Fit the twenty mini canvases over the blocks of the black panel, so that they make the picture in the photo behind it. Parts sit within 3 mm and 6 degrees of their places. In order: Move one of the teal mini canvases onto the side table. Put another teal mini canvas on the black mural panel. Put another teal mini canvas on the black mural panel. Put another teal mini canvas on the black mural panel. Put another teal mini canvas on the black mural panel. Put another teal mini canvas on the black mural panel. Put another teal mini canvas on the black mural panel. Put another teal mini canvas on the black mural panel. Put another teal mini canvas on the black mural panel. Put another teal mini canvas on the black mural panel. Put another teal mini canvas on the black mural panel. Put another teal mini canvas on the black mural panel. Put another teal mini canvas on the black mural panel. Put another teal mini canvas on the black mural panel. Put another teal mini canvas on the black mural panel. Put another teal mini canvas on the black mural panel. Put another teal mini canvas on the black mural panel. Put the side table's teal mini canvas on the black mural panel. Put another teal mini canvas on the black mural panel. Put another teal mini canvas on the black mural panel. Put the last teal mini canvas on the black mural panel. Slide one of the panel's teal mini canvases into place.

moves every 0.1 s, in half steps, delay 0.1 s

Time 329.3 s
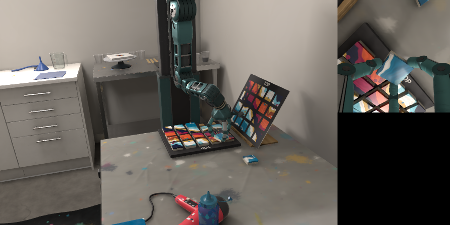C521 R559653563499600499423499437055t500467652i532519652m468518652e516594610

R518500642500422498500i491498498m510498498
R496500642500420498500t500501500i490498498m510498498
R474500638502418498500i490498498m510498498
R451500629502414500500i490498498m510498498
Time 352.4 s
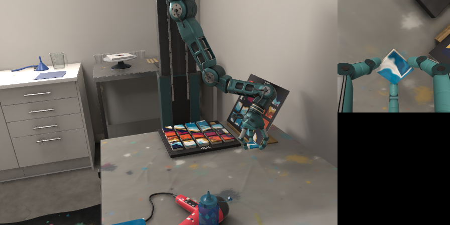C521 R589653535504600498593497536058t500464652i532519652m467519652e552584580

R500484606484520454500
R494482617488526447500
R489484624498538447500
R486488626512548447500
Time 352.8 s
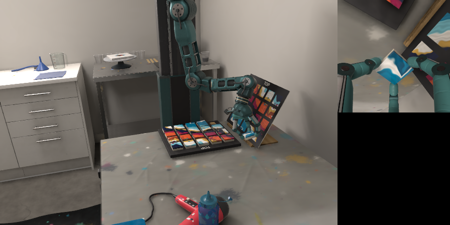C521 R590650557533593485593470523058t500464652i532519652m467519652e531593598

R483492623525556452500
R475494620537560456500
R470496616545564466500
R464498613551566479500
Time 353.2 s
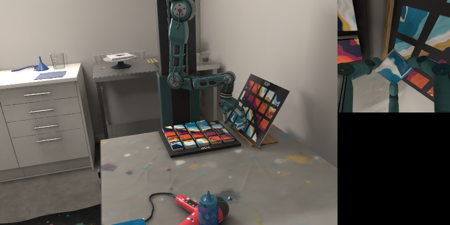C521 R586648582555582482579442478058t500464652i532519652m467519652e508593608

R457502610553566498500
R451506607554562516500
R442512603551554534500
R434516600542546549500
